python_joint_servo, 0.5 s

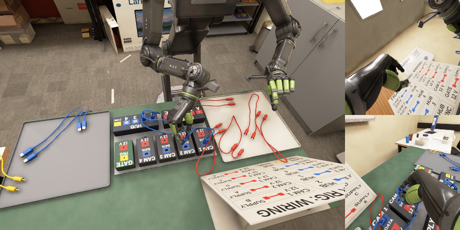R joints 29 11 -27 91 -23 -85 107, 612 -212 114, 58 14 -80, 29 -96 5, 3, tips 11 34 124, 16 59 126, 7 45 62, -10 43 55, -22 42 51. L joints 33 41 -56 94 -117 -24 139, 589 100 210, 90 -34 -28, -8 50 -86, 14, tips 15 -27 125, 15 -68 126, 6 -44 74, -10 -40 66, -22 -39 59. Torso joints 432. Base. Camera 845 -330 625, -54 16 -82, 20 98 5
right.servo_j([0.506, 0.194, -0.473, 1.591, -0.394, -1.489, 1.865])
right.gripper.move(0.003)
right.move_thumb(0.011, 0.034, 0.124)
right.move_index(0.016, 0.059, 0.126)
right.move_middle(0.007, 0.045, 0.062)
right.move_ring(-0.010, 0.043, 0.055)
right.move_little(-0.022, 0.042, 0.051)
left.servo_j([0.570, 0.710, -0.969, 1.642, -2.042, -0.413, 2.434])
left.gripper.move(0.014)
left.move_thumb(0.015, -0.027, 0.125)
left.move_index(0.015, -0.068, 0.126)
left.move_middle(0.006, -0.044, 0.074)
left.move_ring(-0.010, -0.040, 0.066)
left.move_little(-0.022, -0.039, 0.059)
torso.move(0.432)
base.move(0.000, 0.000, 0.000)

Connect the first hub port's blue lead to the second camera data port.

right.servo_j([0.559, 0.081, -0.541, 1.413, -0.585, -1.602, 2.163])
right.gripper.move(0.000)
right.move_thumb(0.016, 0.051, 0.119)
right.move_index(0.018, 0.042, 0.120)
left.servo_j([0.571, 0.709, -0.971, 1.640, -2.043, -0.415, 2.435])
left.move_index(0.016, -0.067, 0.126)
left.move_middle(0.006, -0.044, 0.073)
left.move_ring(-0.010, -0.040, 0.065)
left.move_little(-0.021, -0.039, 0.059)
